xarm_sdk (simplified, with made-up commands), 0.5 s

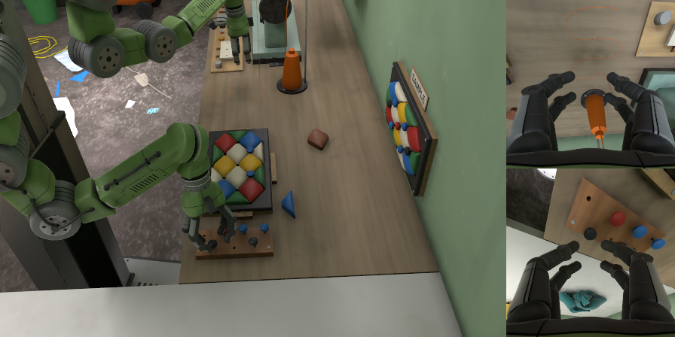R 386 -120 857, 16 -18 -97, 76 64 0, 31, tips 18 -24 146, 18 23 147, -18 23 147, -18 -24 146. L 328 586 929, 6 8 -99, -17 98 7, 46, tips 18 31 146, 18 -31 147, -18 -31 146, -18 31 146. Base. Camera 643 -774 1704, -17 72 -68, 98 17 -6
right.set_servo_cartesian([385.6, -119.8, 857.2, 179.8, 13.8, 130.1])
right.set_gripper_position(208)
right.move_thumb(18.2, -23.6, 146.4)
right.move_index(18.4, 23.3, 146.8)
right.move_middle(-18.4, 23.2, 146.5)
right.move_ring(-18.4, -23.6, 146.5)
left.set_servo_cartesian([328.2, 585.9, 929.1, 175.8, 4.0, -170.3])
left.set_gripper_position(313)
left.move_thumb(18.4, 31.2, 146.3)
left.move_index(18.4, -31.2, 146.7)
left.move_middle(-18.4, -31.1, 146.5)
left.move_ring(-18.4, 31.1, 146.5)
base.move(0.0, 0.0, 0.0)

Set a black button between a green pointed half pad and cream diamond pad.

right.set_servo_cartesian([385.3, -118.8, 849.2, 180.0, 13.9, 130.1])
right.set_gripper_position(209)
right.move_index(18.4, 23.4, 146.8)
right.move_middle(-18.4, 23.3, 146.5)
right.move_ring(-18.4, -23.7, 146.4)
left.set_servo_cartesian([327.8, 585.7, 929.4, 175.8, 4.0, -170.3])
left.set_gripper_position(312)
left.move_thumb(18.4, 30.8, 146.3)
left.move_index(18.4, -31.0, 146.7)
left.move_middle(-18.4, -30.4, 146.1)
left.move_ring(-18.4, 30.6, 146.2)
base.move(-0.1, -0.1, 0.0)
